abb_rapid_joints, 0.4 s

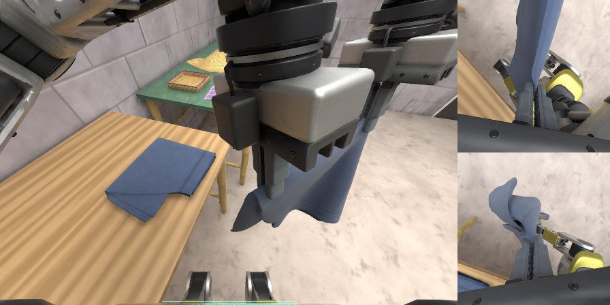R joints 132 50 -110 111 -55 107 -62, 333 -235 1115, -21 -15 -97, -83 -50 26, 4. L joints 103 8 -69 114 -60 92 -127, 213 -49 1117, -21 -15 -97, -83 -49 26, 4. Torso joints 407. Base. Head 0 48. Camera 119 0 1278, 67 0 -74, 0 -100 0
T_ROB_R: MoveAbsJ [131.7,49.8,-109.8,111.4,-55.2,106.6,-62.4], vmax, fine, tool0;
T_ROB_R: g_MoveTo 4.1;
T_ROB_L: MoveAbsJ [103.4,8.4,-68.6,113.8,-59.7,92.4,-126.9], vmax, fine, tool0;
T_ROB_L: g_MoveTo 4.2;
Set_torso [406.6];
Set_base [0.0,0.0,0.0];
Set_head [0.1,48.1];

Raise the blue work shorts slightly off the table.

T_ROB_R: MoveAbsJ [131.7,49.8,-109.8,111.5,-55.3,106.6,-62.2], vmax, fine, tool0;
T_ROB_R: g_MoveTo 0.0;
T_ROB_L: MoveAbsJ [103.4,8.5,-68.5,113.9,-59.6,92.4,-126.9], vmax, fine, tool0;
T_ROB_L: g_MoveTo 5.3;
